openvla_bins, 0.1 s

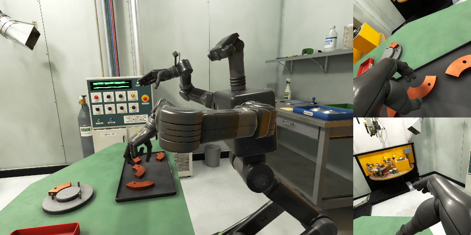R -151 -175 1025, -57 72 -41, -80 -34 50, 96, tips 15 -12 123, 21 106 124, 4 106 125, -13 107 122, -28 104 102. L -143 167 767, 3 98 21, 95 -10 30, 42, tips 15 -18 124, 24 -75 125, 6 -76 125, -10 -40 66, -21 -39 59. Base. Camera 371, -4 -98 -21

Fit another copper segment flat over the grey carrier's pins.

128 128 128 128 128 128 255 128 128 128 128 128 128 128 128 128 128 128 128 128 128 128 128 128 128 128 128 128 111 128 128 128 128 128 128 128 128 128 128 128 128 128 128 128 128 128 128
